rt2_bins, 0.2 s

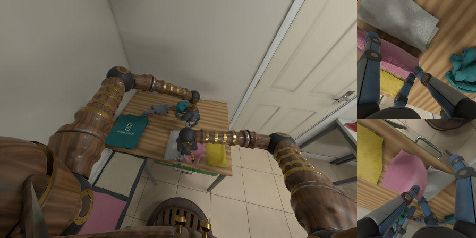R 502 31 917, 26 0 -97, 25 96 7, 0, tips 0 -4 181, 115 0 177, -7 12 182, -116 0 177. L 712 32 917, 0 1 -100, 26 97 1, 0, tips 0 4 181, 126 0 173, -2 -14 183, -115 0 177. Base. Head 11 49. Camera 115 15 1674, 64 12 -76, 18 -98 0

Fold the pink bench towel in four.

0 129 122 124 136 127 128 254 128 128 128 128 128 128 128 128 128 128 128 128 128 121 125 137 126 125 255 128 128 128 128 128 128 128 128 128 128 128 128 128 128 128 128 128
